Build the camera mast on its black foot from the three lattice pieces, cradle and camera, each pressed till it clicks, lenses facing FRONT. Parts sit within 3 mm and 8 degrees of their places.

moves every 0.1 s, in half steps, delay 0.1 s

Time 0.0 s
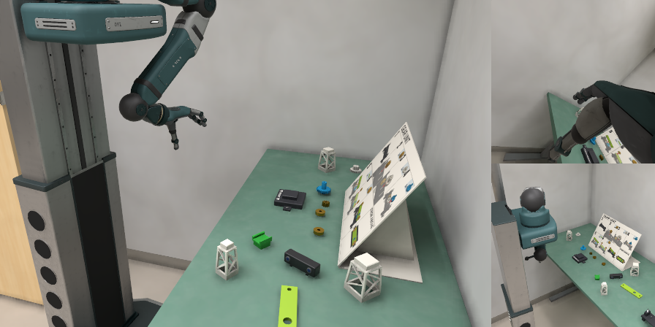C523 R459598543530588537563452562096t515488623i521606624m504606625e470501548

hold
B501500503
B503500511
B505500523
B508500535
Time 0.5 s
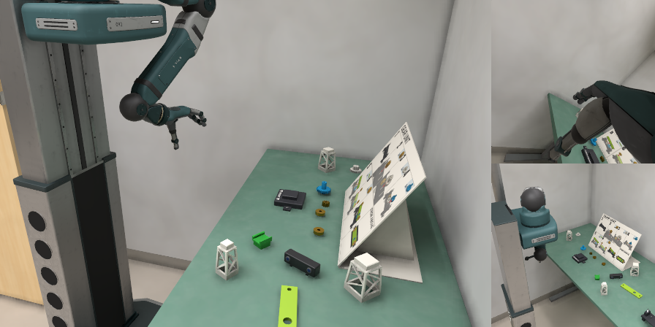C523 R459598544530588537562452563096t515488623i521606624m504606625e469501549

B511500546
B514501555
R500500500 B515501564
B517501571
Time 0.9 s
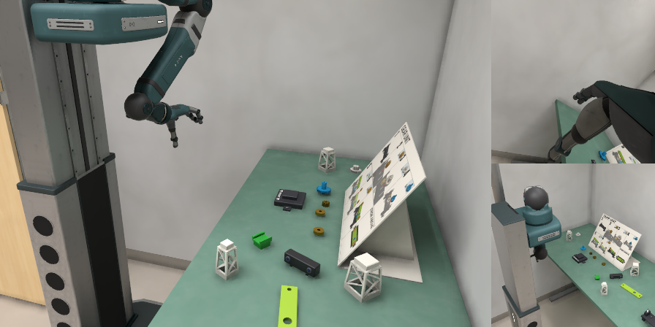C523 R456598550524588541553452571096t515488623i521606624m504606625e466501556

B518501576
B520501580
R500500500 B520502583
B520502584
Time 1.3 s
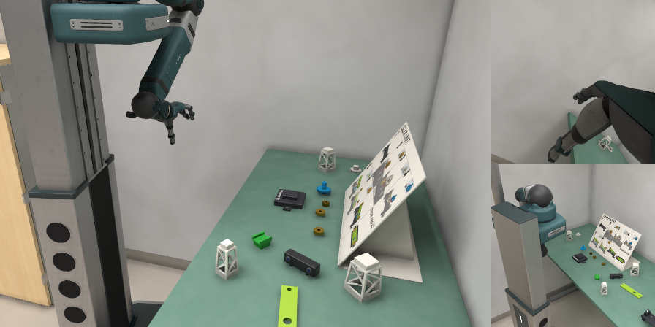C523 R450598559515588545536452580096t515488623i521606624m504606625e459501566

B520502581
B519501578
B518501573
B516501568
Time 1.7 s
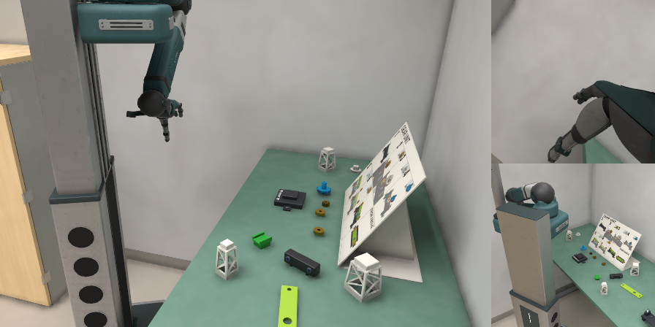C523 R441598566504588548516453586096t515488623i521606624m504606625e448501575

B515501561
B513501552
B510501541
B507501530
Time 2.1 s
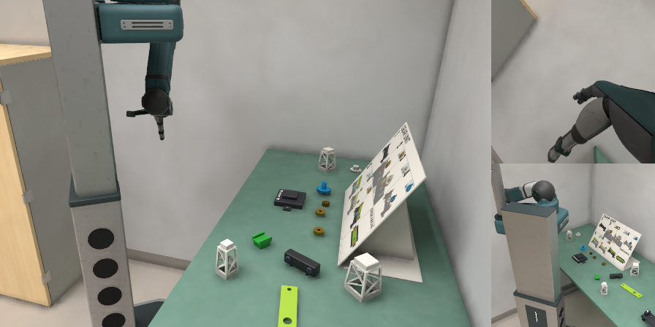C523 R434598570496588547502453588096t515488623i521606624m504606625e439501581

B504500518
B502500508
R503500499
hold
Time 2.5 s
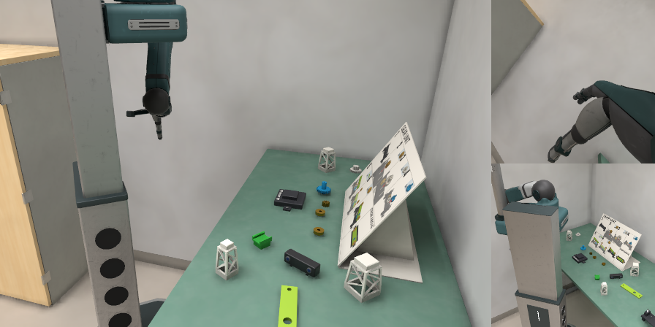C523 R432598571493588547497453588096t515488623i521606624m504606625e436501582

hold
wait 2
Ri499500500m500492500
Ri497500500m500470494
Ri495500500m501447474
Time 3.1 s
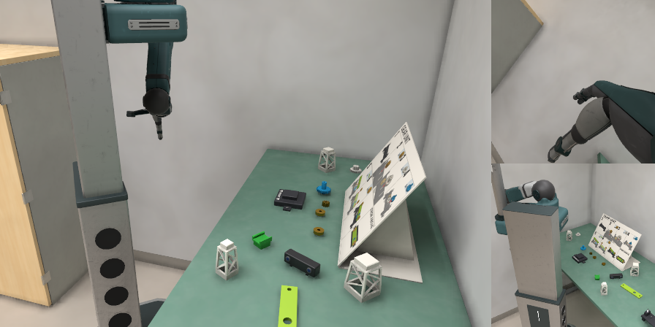C523 R433598571494588547498452588096t515488623i521606624m504605625e436501582

Ri495500500m502448453
Rm502469457
Rm501490474
hold
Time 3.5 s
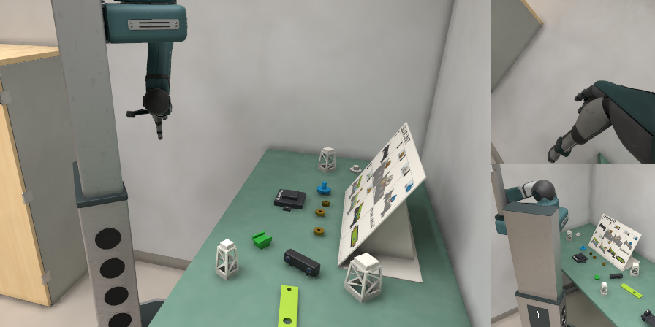C523 R433598571494588547498452588072t515488623i515605624m506544579e436501582

hold
hold
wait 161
R503500502500502500500t500501501i500498501
R522504510500510500500t500511502i500483502
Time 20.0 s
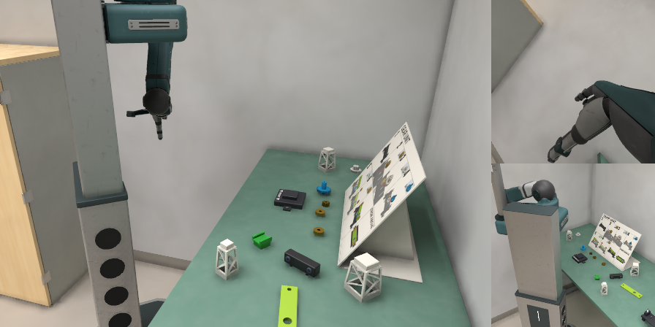C523 R433598571494588547498453588072t515488623i515605624m506543575e436501582

R542508520499518502500t500511501
R565512524501528503500t500513501i500487500
R583518525501534505500t500509500i500491499
R594522518501538505500i500491500
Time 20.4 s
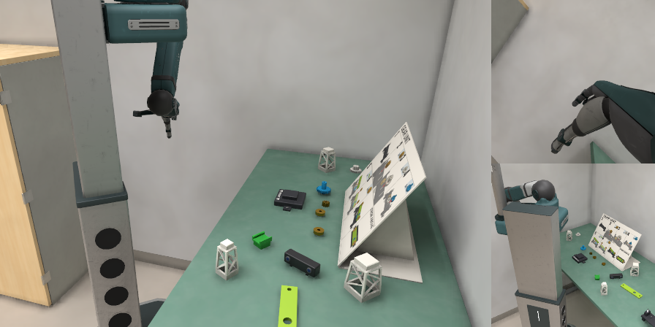C523 R443600575499588548512452587050t515501626i515588626m506543575e445500582

R598522511501540505500t500503498i500495500
R599520500502540504500t500508499i500497500
R602520492502540504500t500503500i500496500
R601518485504540505500t500515500i501483498m500500497
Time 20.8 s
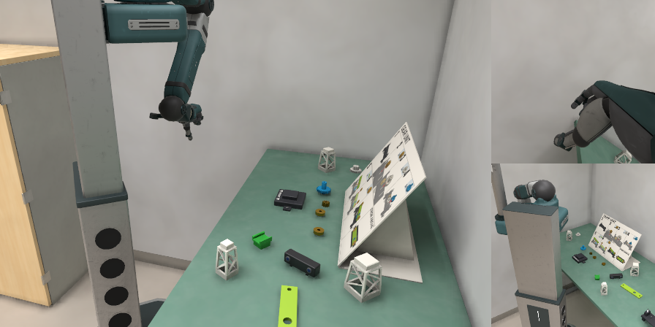C523 R463605576509587548537452580039t515508624i515581625m506543575e465502578

R599518477505540503500t500505500i500499500m500500499
R598516467505540503500i500504500
R597516462505540503500m500500502
R595516453506540501500m500500501
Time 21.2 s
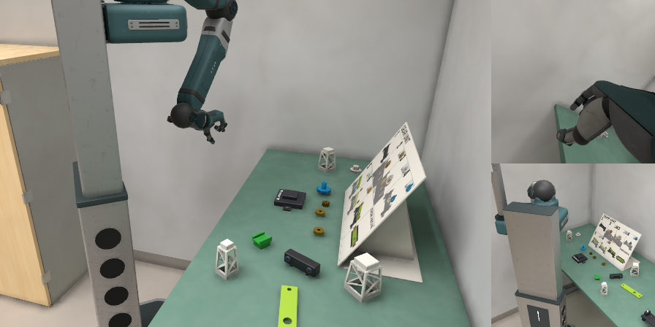C523 R485609570521586547561451562032t515514624i515578625m506543574e489505566

R594514446506540501500
R589512439506540501500
R585512434506540501500
R582512427506540501500
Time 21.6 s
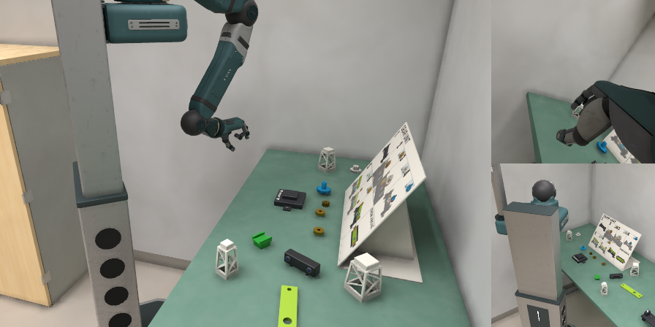C523 R502611560531584545575449543032t515514624i515579625m506543574e500507555

R579510421506540501500
R573508415506540501500
R568508412505540503500
R563506407505540503500
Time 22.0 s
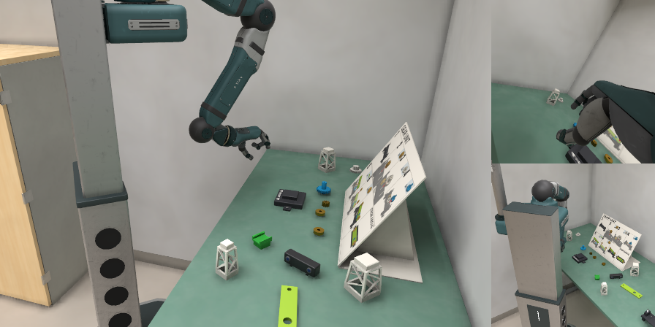C523 R517613544542582538584449517032t515514624i515579625m506543574e511508537

R559504403505540503500
R555504398505540503500
R552504396505540503500
R547502393505538503500
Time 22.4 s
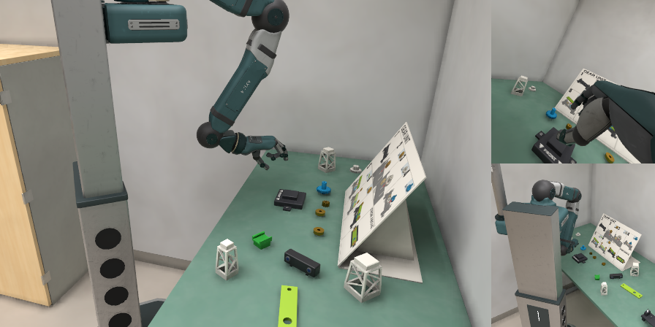C523 R530615522550582528587452488032t515514624i515579625m506543574e520508513

R543500391504538505500
R537500389505538507500
R535500388505536507500
R532500389507536509500
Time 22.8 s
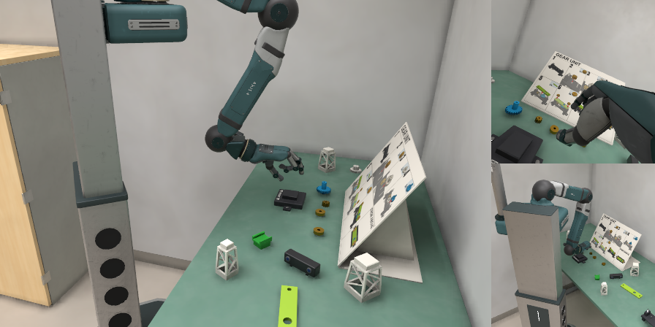C523 R537615502552583519583456466032t515514624i515579625m506543574e522505499

R531498388507534509500
R530498385508534510500
R530498385508532510500
R528498384509530512500
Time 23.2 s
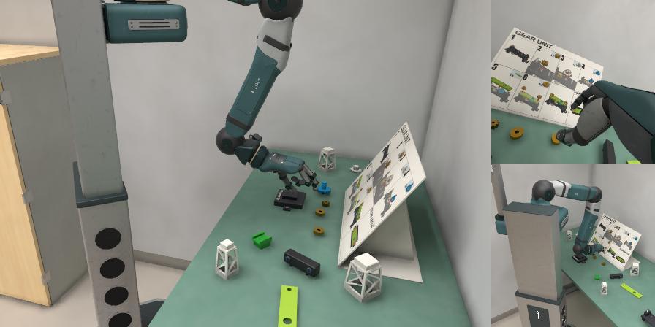C523 R544615479551585512574463444032t515514624i515579625m506543574e521499481

R529496387509528512500
R532498386511528513500
R533500387512526512500
R536500387513524514500
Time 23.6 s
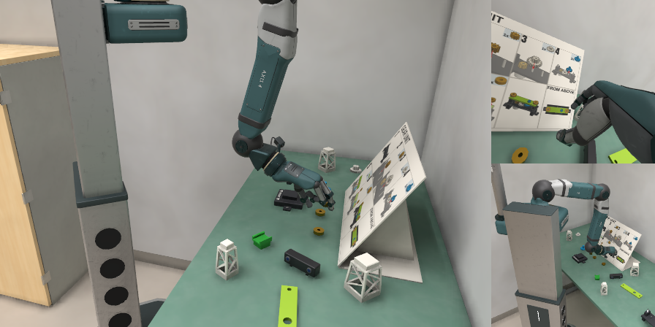C523 R550615457546588509564474428032t515514624i515579625m506543574e518491466

R538500388513522514500
R541502390513520514500
R543506395515518514500
R544506405514516513500
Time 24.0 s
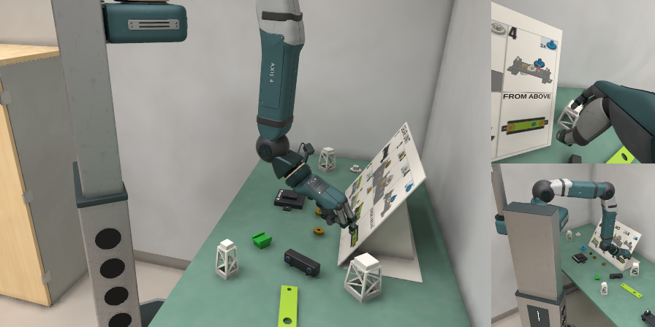C523 R558616435539591512554487417032t515514624i515579625m506543574e514485456

R540508419512512512500
R535510437508508510500
R527512453508506507500
R513508473
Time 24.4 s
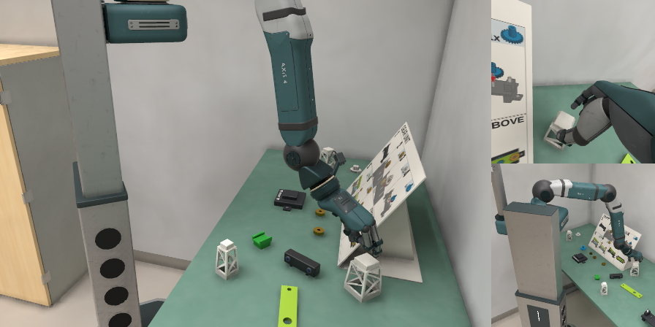C523 R567618420533593516548498412032t515514624i515579625m506543574e511486451

hold
R499500497500500500500
R498500499
hold
R499500502
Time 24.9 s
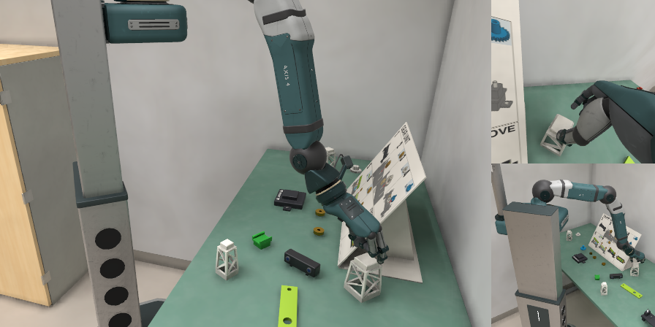C523 R568619418532593517547500411032t515514624i515579625m506543574e510488451

R503502506
R506506513501498498500
R506514510
R502520504
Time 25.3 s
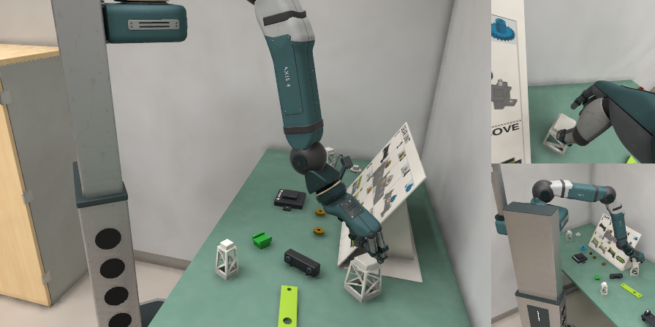C523 R569620420533593518547500412032t515514624i515579625m506543574e510490452

R500524500
R498526499
R497522501
R500514500
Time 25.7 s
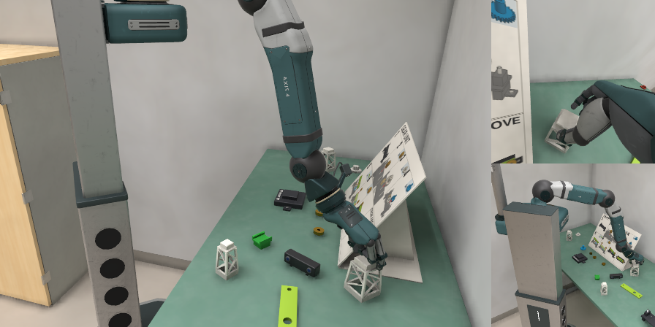C523 R569625420533593518547500412032t515514624i515579625m506543574e509494452

R500506500
hold
hold
Rt500507500i500494500
R500500500500500500500t500512500i500488500
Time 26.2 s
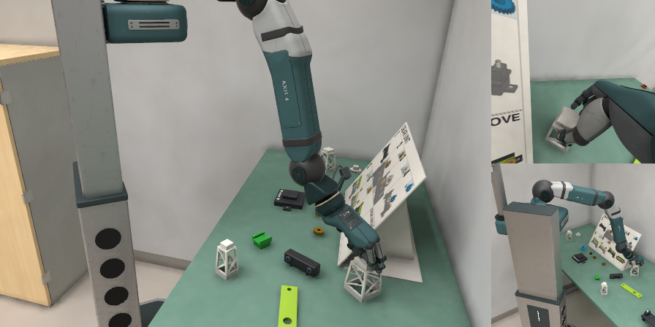C523 R569626420533593518547500412032t515514624i515579625m506543574e509496452

Rt500502500i500497500
Rt500505499i500496499m500500499
Rt501509498i501492498m500500497
Rt501515497i501487497
Rt500508499i500493499m500500497
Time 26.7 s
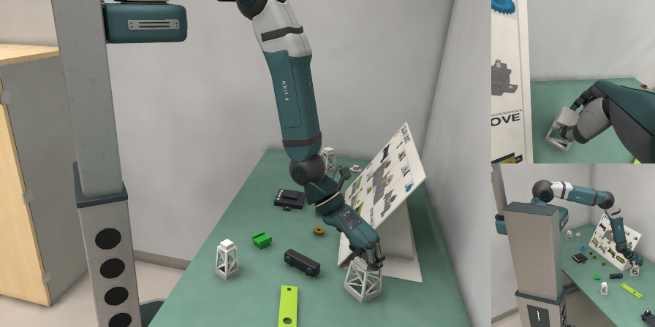C523 R569626420533593518547500412020t516523624i516571625m506543572e509496452

Rt500504500i500497500m500500497
Rm500500497
Rm500500497
Rt500506499i500495499m500500497
hold
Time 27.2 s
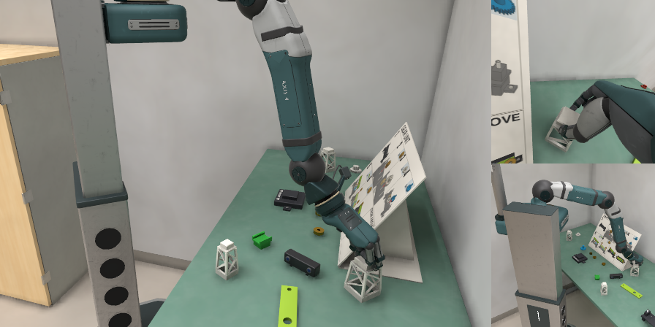C523 R568626420533593518547500412020t515523624i515571625m506544567e509496452

hold
R498498499
R488478500499502497500
R475456504496502495500
R451442513491502488500
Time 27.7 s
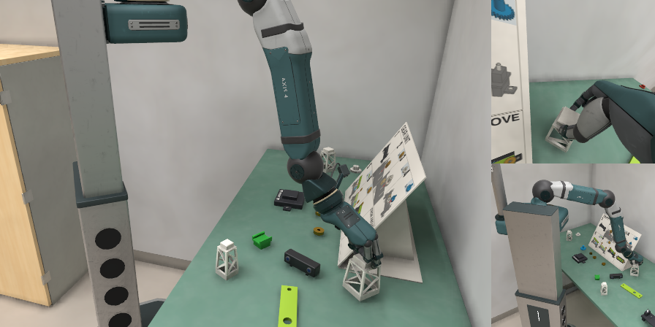C523 R567623420534593517546499411019t515523624i515571625m506543566e509494452

R428440528487504483500t500507499i501493499m500501499
R421444549486502480500t500508499i501492499m500501498
R425452569486498480500t501510498i502490498
R439464592486492480500t501511498i502489498m500501498
